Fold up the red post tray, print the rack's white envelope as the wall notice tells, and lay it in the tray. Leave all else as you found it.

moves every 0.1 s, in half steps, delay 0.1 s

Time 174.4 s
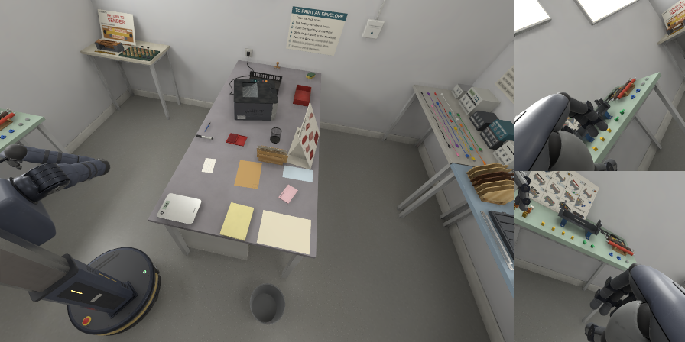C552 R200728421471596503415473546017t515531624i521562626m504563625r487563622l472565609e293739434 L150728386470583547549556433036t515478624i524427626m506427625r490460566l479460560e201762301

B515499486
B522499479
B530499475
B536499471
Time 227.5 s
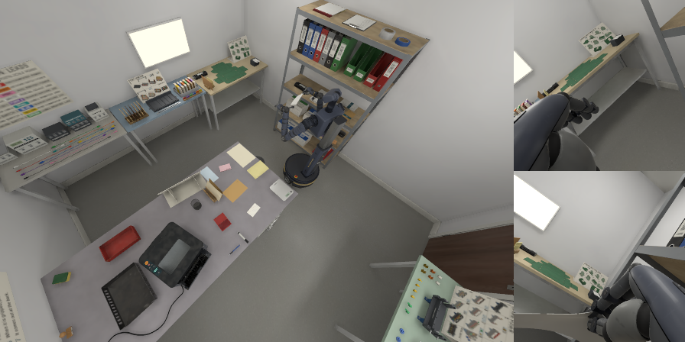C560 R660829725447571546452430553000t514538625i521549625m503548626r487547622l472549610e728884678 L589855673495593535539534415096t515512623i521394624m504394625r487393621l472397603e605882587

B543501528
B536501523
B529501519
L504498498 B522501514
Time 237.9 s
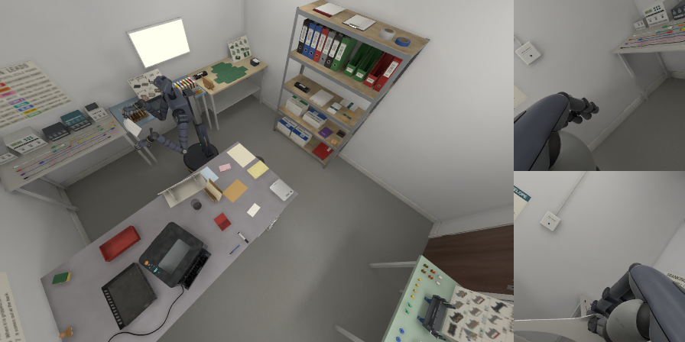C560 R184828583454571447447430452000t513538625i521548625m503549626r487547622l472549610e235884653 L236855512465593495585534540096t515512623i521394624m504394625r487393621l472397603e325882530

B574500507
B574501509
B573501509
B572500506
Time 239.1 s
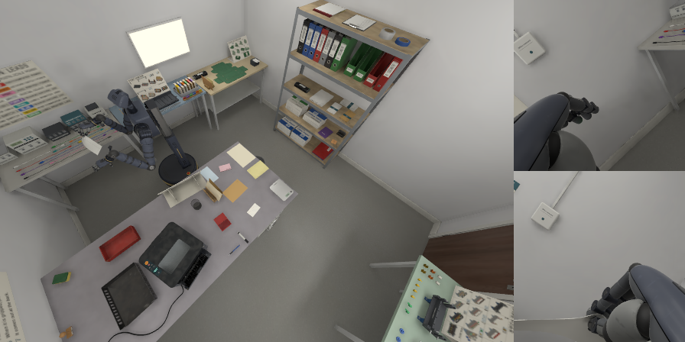C560 R111828521458571444450430449000t513538625i521548625m503549626r487547622l472549610e156884594 L168855453465593492582534545096t515512623i521394624m504394625r487393621l472397603e255882477

B557500504
B554500506
B551500506
B549500506
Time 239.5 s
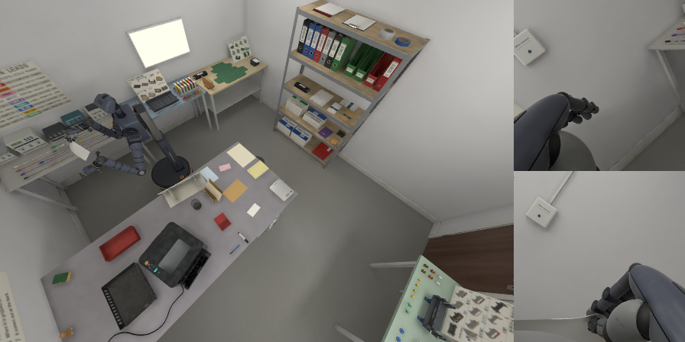C560 R090828502458571444451430448000t513538625i521548625m503549626r487547622l472549610e131884573 L148855435465593492582534547096t515512623i521394624m504394625r487393621l472397603e232882458

B546500506
B543500505
B540500504
B537500504
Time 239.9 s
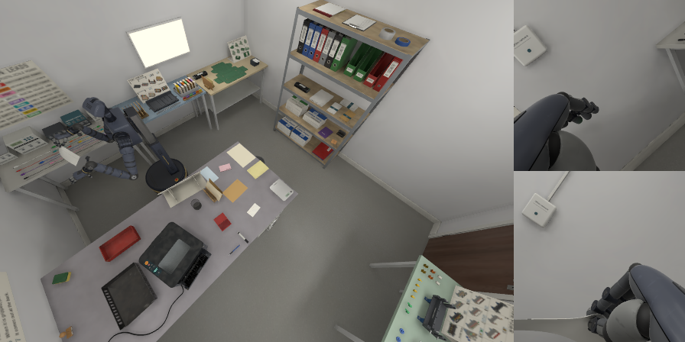C560 R076829488459571443452430447000t513538625i521548625m503549626r487547622l472549610e116884560 L135855422466593491581534548096t515512623i521394624m504394625r487393621l472397603e219882447

B534500504
B531500504
B527500503
B523500502
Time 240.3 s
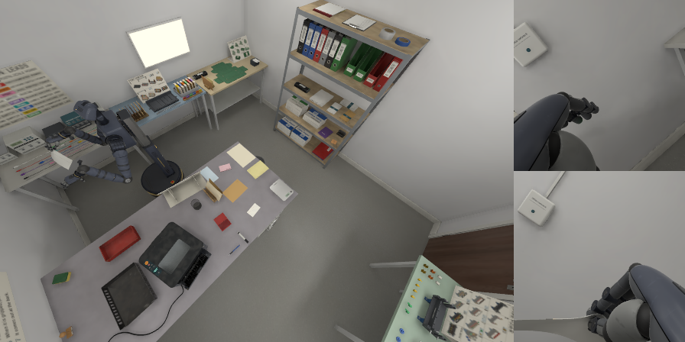C560 R067829479460571443452430447000t513538625i521548625m503549626r487547622l472549610e107884552 L126855413466593491580534549096t515512623i521394624m504394625r487393621l472397603e211882440

B520500502
B517500502
B513500501
B509500500
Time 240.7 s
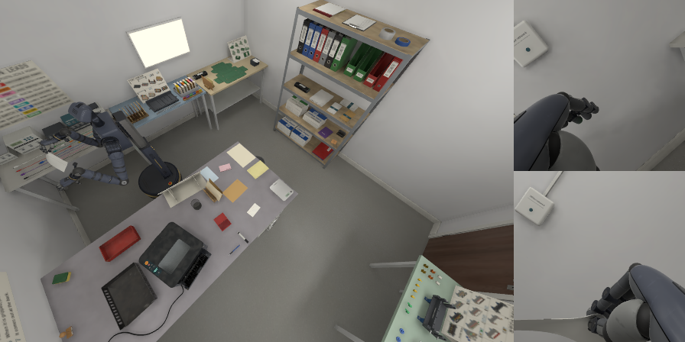C560 R061828473460571442453430446000t513538625i521548625m503549626r487547622l472549610e100884546 L121855408466593491580534549096t515512623i521394624m504394625r487393621l472397603e205882434

B505500500
hold
hold
hold
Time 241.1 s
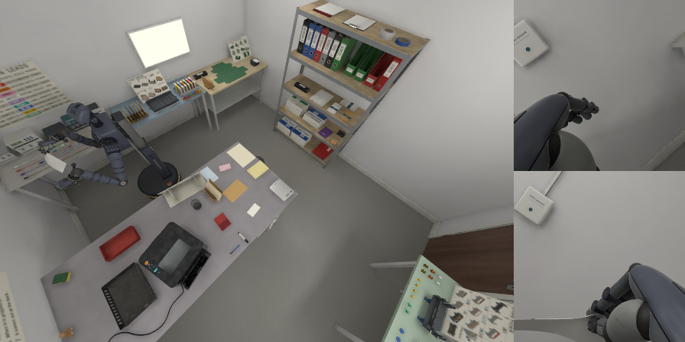C560 R059828471460571442453430446000t513538625i521548625m503549626r487547622l472549610e098884544 L120855406466593491580534549096t515512623i521394624m504394625r487393621l472397603e203882432

hold
hold
B503500503
B512500510
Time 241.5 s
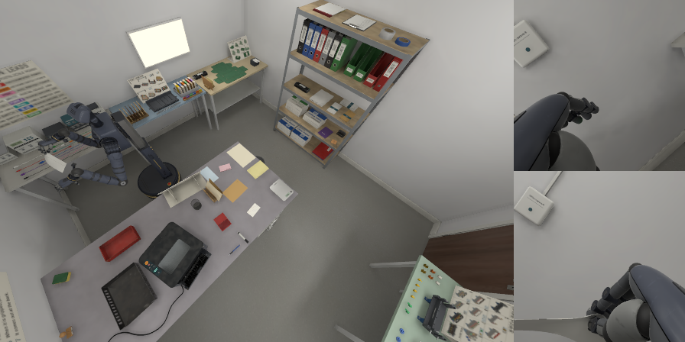C560 R059828471460571442453430446000t513538625i521548625m503549626r487547622l472549610e097884544 L120854406466593490580534549096t515512623i521394624m504394625r487393621l472397603e203882432

B524500519
B535501528
R493506491 L495506492 B544502536
B552502541
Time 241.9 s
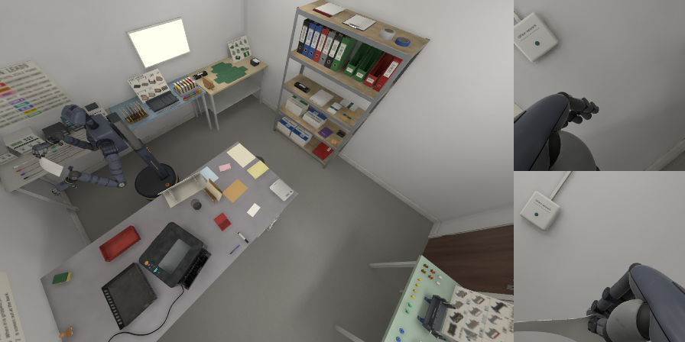C560 R055828456464571440457430443000t513538625i521548625m503549626r487547622l472549610e090884533 L119854395466593488576535554096t515512623i521394624m504394625r487393621l472397603e201882427

R502500496 L502500498 B558502545
B562503549
B564503551
B564503549
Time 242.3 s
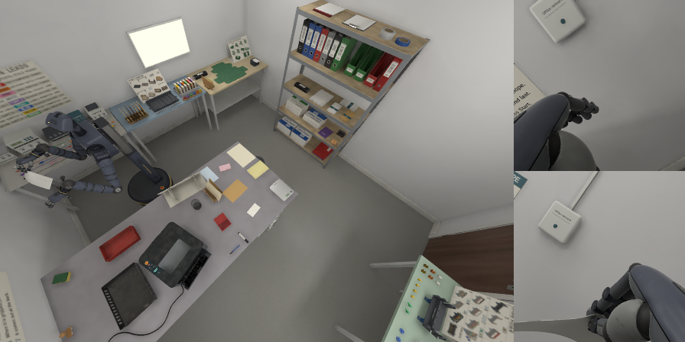C560 R048828420473571435465430438000t513538625i521548625m503549626r487547622l472549610e073884503 L121854369468593483568534565096t515512623i521394624m504394625r487393621l472397603e197882413

B561503546
B556502543
B549502537
B541502531
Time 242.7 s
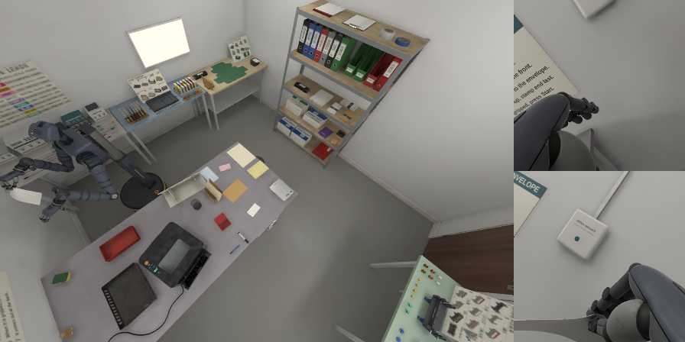C560 R046829383482571432474430433000t513538625i521548625m503549626r487547622l472549610e059884469 L125855343471593480558534574096t515512623i521394624m504394625r487393621l472397603e195882398

B531501523
R503496506 B519501513
R501496510 L499496506 B508500506
B502500504
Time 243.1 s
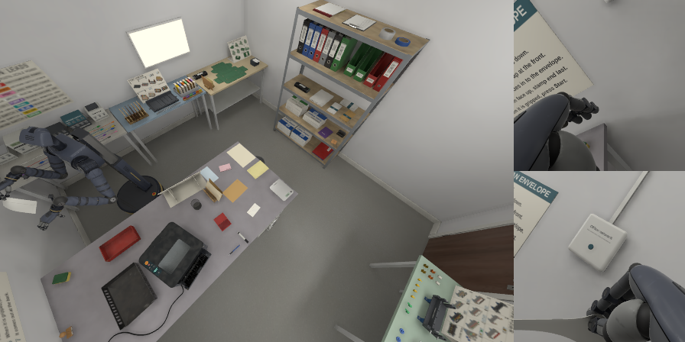C560 R047829367487572431478430432000t513538625i521548625m503549626r487547622l472549610e053884449 L129855331472594478553534577096t515512623i521394624m504394625r487393621l472397603e194882389

B503500509
R500500500 L502500500 B507501518
B511501526
R501502492 L501504494 B514501532
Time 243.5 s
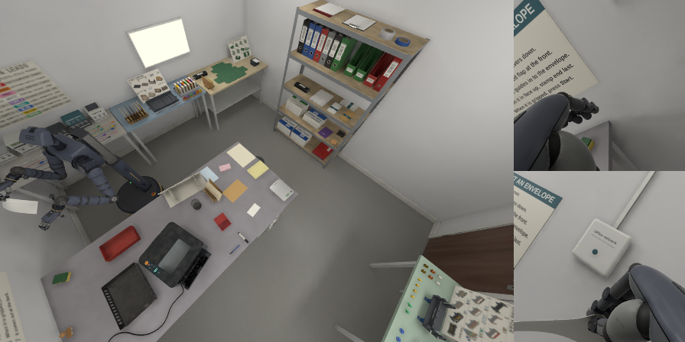C560 R052828361490571430482430431000t513538625i521548625m503549626r487547622l472549610e053884442 L135854329473593476549534580096t515512623i521394624m504394625r487393621l472397603e197882390

B516501538
L502498502 B519501544
B522501549
B524502555
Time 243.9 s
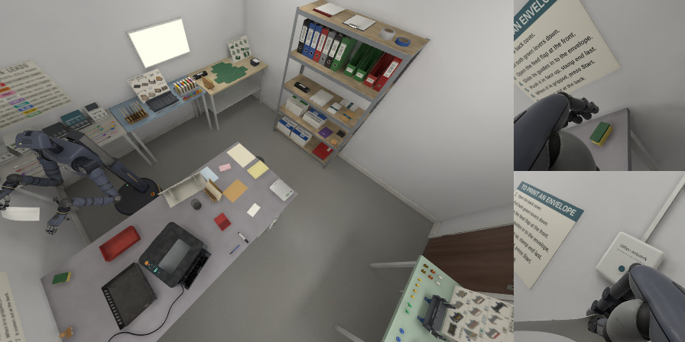C560 R062828345498571430490430429000t513538625i521548625m503549626r487547622l472549610e054884429 L149854324476593473540535585096t515512623i521394624m504394625r487393621l472397603e203882390

R502502496 B526502561
B528502564
L502500502 B530502567
B532502572
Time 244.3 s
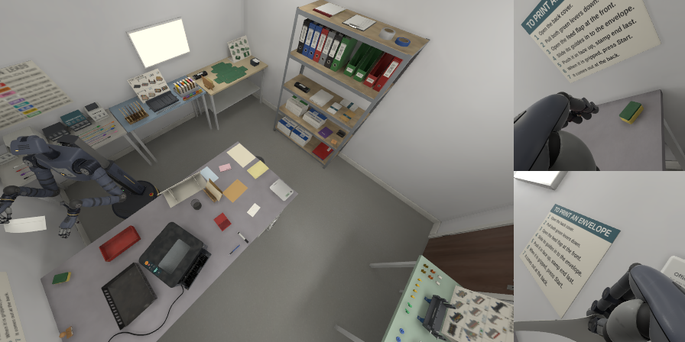C560 R088828319514571431506430429000t512538625i521548625m503549626r487547622l472549610e063884396 L177854317483593469520534592096t515512623i521394624m504394625r487393621l472397603e216882395

B533503576
R502500498 B534503579
B534503579
L502500502 B535503580
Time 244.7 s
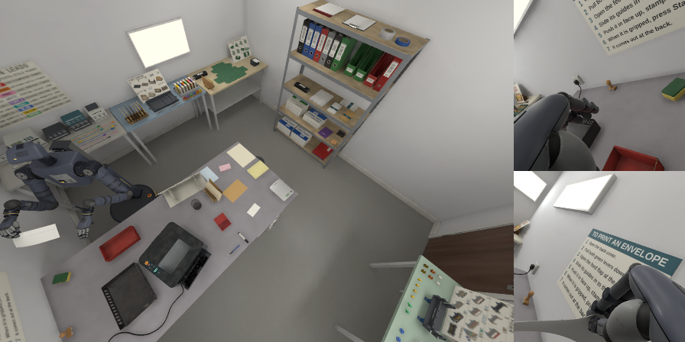C560 R122828297530571437523430432000t512538625i521548625m503549626r487547622l472549610e078884366 L208855317491593466497534594096t515512623i521394624m504394625r487393621l472397603e227882402

B535503581
B535503581
B534503580
B534503578
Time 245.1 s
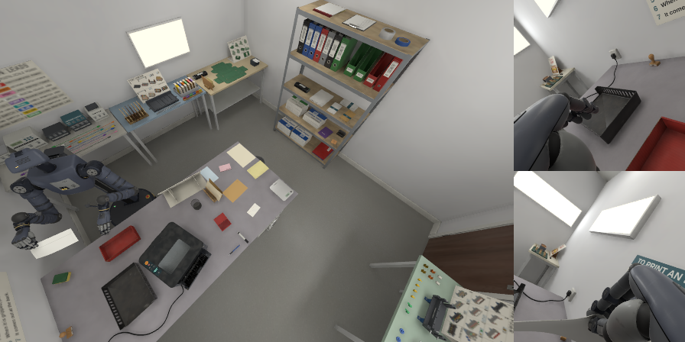C560 R156828285543571445537430439000t512538625i521548625m503549626r487547622l472549610e095884346 L236855323499593464477534591096t515512623i521394624m504394625r487393621l472397603e235882409

B533503576
B532503574
B530503570
B528503565
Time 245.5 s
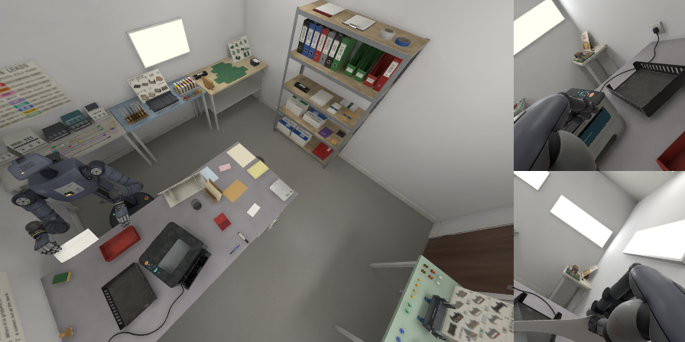C560 R196828281555571457551430450000t512538625i521548625m503549626r487547622l472549610e122884326 L264855337507593465456534583096t515512623i521394624m504394625r487393621l472397603e242882421

B526503560
B524502554
B522502547
L498498498 B520502543
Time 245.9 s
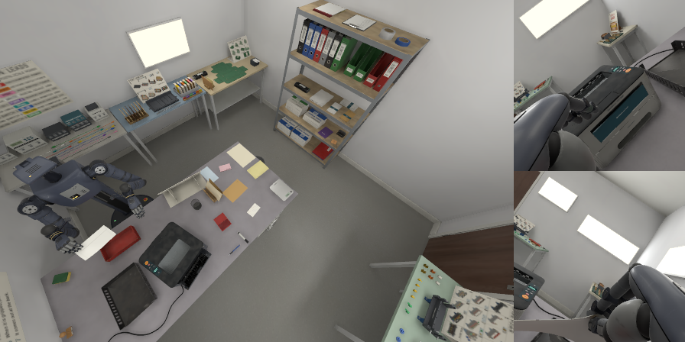C560 R230828285563571469560430461000t512538625i521548625m503549626r487547622l472549610e152884313 L285855355514593467440534572096t515512623i521394624m504394625r487393621l472397603e247882433

B517502537
R498500500 B514501530
L498500500 B511501524
B508501519
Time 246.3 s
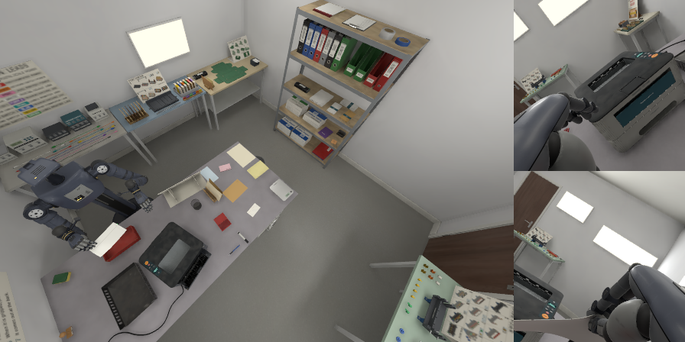C560 R245829289565571475564430467000t512538625i521548625m503549626r487547622l472549610e164884310 L293855364517593469433534566096t515512623i521394624m504394625r487393621l472397603e248882438

R496498498 B505501512
L498498498 B502501506
hold
hold
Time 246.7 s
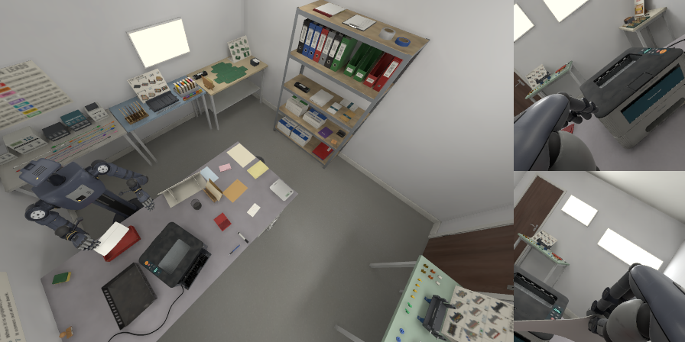C560 R249828290566571477564430469000t512538625i521548625m503549626r487547622l472549610e169884308 L295855366518593469431534564096t515512623i521394624m504394625r487393621l472397603e248882439

hold
hold
hold
L500500500
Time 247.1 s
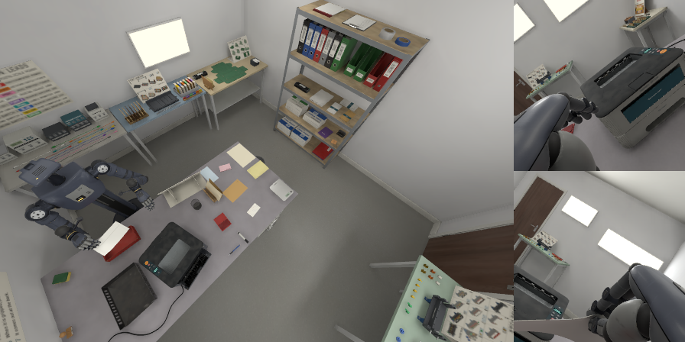C560 R249828291566571477564430469000t512538625i521548625m503549626r487547622l472549610e169884308 L295855366518593469431534564096t515512623i521394624m504394625r487393621l472397603e248882439

R498500500
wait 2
B500500501
B500500509
B500500523
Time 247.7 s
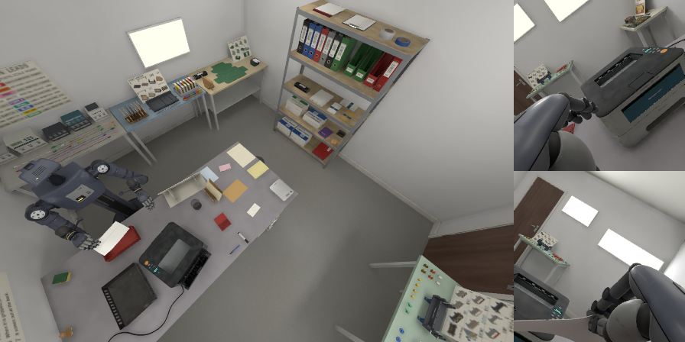C560 R249828291566571477564430469000t512538625i521548625m503549626r487547622l472549610e169884308 L296855367518593469431534564096t515512623i521394624m504394625r487393621l472397603e248882440

B500500533
R502500504 L500500504 B500500530
B500500516
R498500498
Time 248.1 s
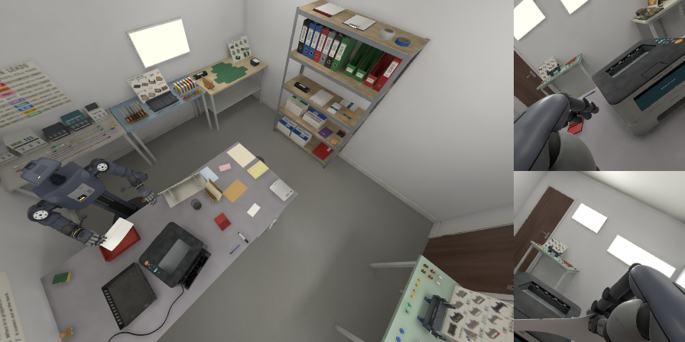C560 R258828300568571483567430475000t512538625i521548625m503549626r487547622l472549610e176884310 L298855379521593471426534557096t515512623i521394624m504394625r487393621l472397603e244882448

hold
L500500496
hold
hold
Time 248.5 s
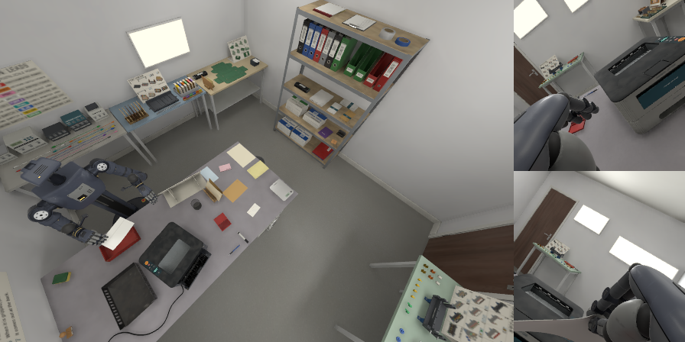C560 R257828299568571483567430475000t512538625i521548625m503549626r487547622l472549610e176884310 L297855378521593471426534558096t515512623i521394624m504394625r487393621l472397603e244882447

hold
hold
R498504500510504503500e501496490 L499504494500500498500
R496508500521506506500e502490478 L501508490498500496500
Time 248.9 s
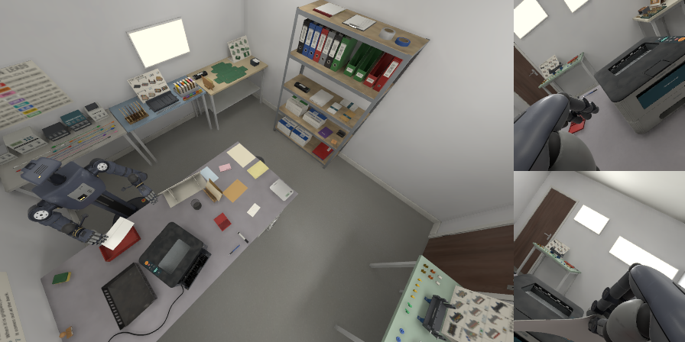C560 R257829299568572484567431474000t512538625i521548625m503549626r487547622l472549610e176884309 L297855378521593471426535557096t515512623i521394624m504394625r487393621l472397603e243882447

R496512500529510509500e505486469 L500512484498502496500
R494516499535512512500e509482467 L500516480497502494500
R494518497539514512500e508480465 L502516478495500492500
R494518499541514512500e504480465 L502516478495500492500
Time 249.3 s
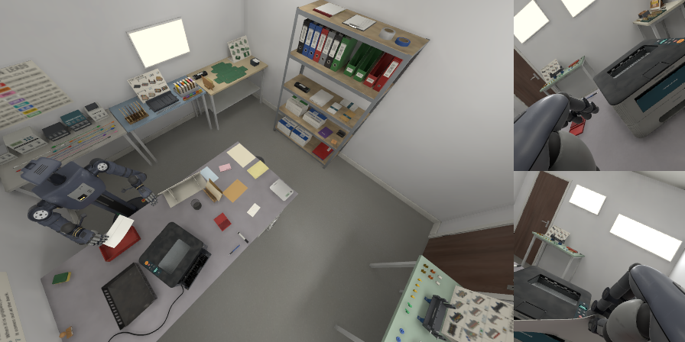C560 R256832300561579496569444453000t512538625i521548625m503549626r487547622l472549610e177880302 L298858375524592469428539557096t515512623i521394624m504394625r487393621l472397603e240884446

R492516501539514512500e505478467 L502518478495502494500
R492518499539514512500e508484479 L502518478495502494500
R494518499539514512500e506486483 L502518478495502492500
R494518499540514514500e509490489 L502516480495502492500
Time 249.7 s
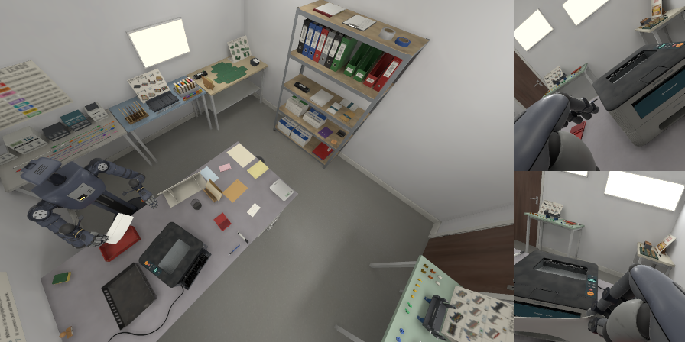C560 R254836300555582513567465434000t513538625i521548625m503549626r487547622l472549610e178877298 L298861370528590466430543557096t515512623i521394624m504394625r487393621l472397603e237886446

R492518497540512514500e505490487 L502516480495500494500
R492520499539512512500e501494490 L500518480497500494500
R494520499539514512500e497494488 L500516478497502492500
R494520499539514512500e490492483 L502516478495502492500
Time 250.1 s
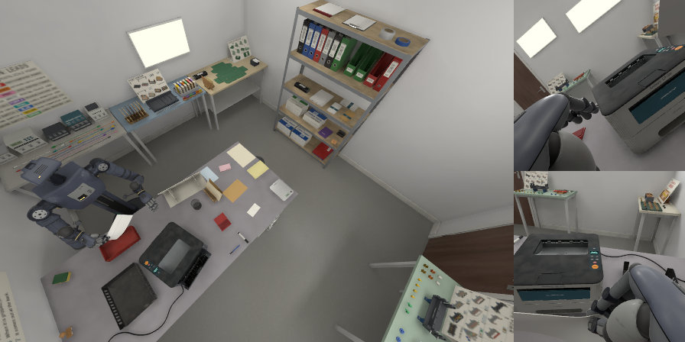C560 R253841301549580535561498420000t513538625i521548625m503549626r487547622l472549610e179875295 L299865365533587463433549556096t515512623i521394624m504394625r487393621l472397603e232888444

R492520499539514512500e486492477 L502518478495502494500
R492522499539514512500e481494476 L502516478495500494500
R492520499539514512500e478494478 L502516478495500492500
R492520497539514512500e476494480 L502516478495502492500
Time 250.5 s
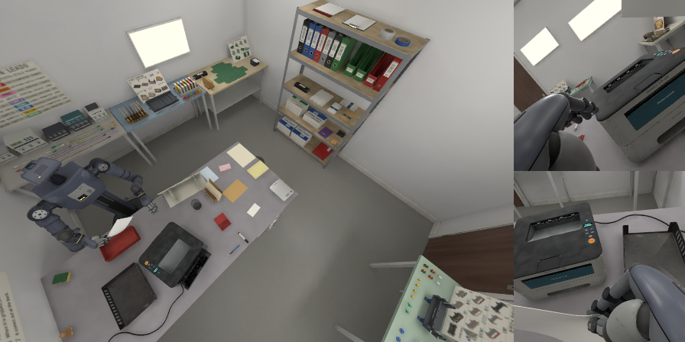C560 R251844301547572551552524418000t513538625i521549625m503549626r487547622l472549610e176874291 L300868360536584460436553555096t515512623i521394624m504394625r487393621l472397603e229890443

R492522499539514512500e472496479 L502516480495502494500
R492522501539512512500e468498479 L502518480495500494500
R490522499539512512500e466498479 L502518478495500492500
R490522499541514512500e462498480 L502516478497502492500
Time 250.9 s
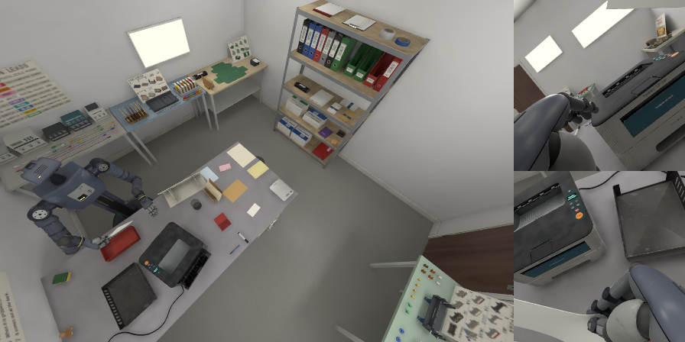C560 R249849302547559566540553425000t513538625i521549625m503549626r487547622l472549610e170873286 L300872355540581457439558554096t515512623i521394624m504394625r487393621l472397603e225891441

R492522501541514512500e460496482 L502516478497502494500
R492522501539514512500e458496482 L502516480495502494500e496500502
R490524501539514512500e456494482 L502518480495502492500e501500508
R490524501539512512500e454494483 L502518480495500492500e501500506
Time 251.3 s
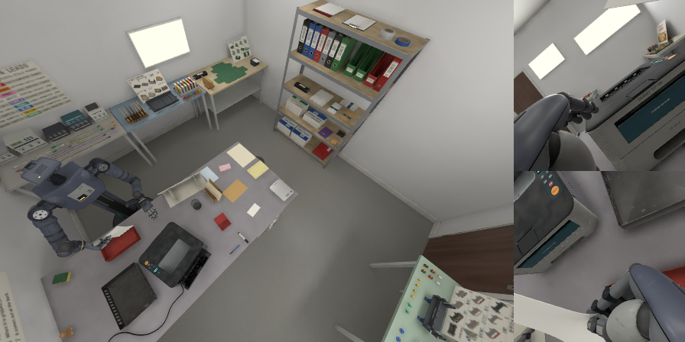C560 R247854302551539577524580444000t514538625i521549625m503549626r487547622l472549610e159872281 L301876350544577454443563553096t515512623i521394624m504394625r487393621l472397603e224892441

R490522501539512512500e459498490 L502516478495500494500
R490522501539514512500e469510507 L502516478495502494500
R490522503539514512500 L502518478497502492500
R490524503539514512500 L502518480497500492500e497502494
